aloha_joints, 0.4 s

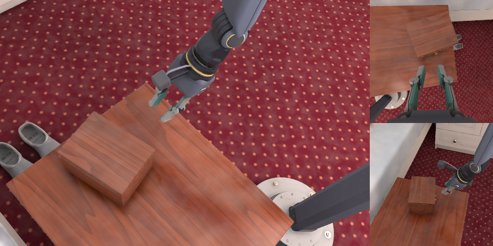R joints 29 73 8 104 -42 -19 -27, 538 -93 699, 41 18 -89, 63 -76 14, 29. Camera 579 263 1315, -12 -46 -88, -99 1 14
[0.507, 1.282, 0.142, 1.813, -0.736, -0.332, -0.470, 0.30]

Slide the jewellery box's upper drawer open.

[0.763, 1.560, 0.264, 1.448, -1.473, -0.339, -0.282, 0.30]
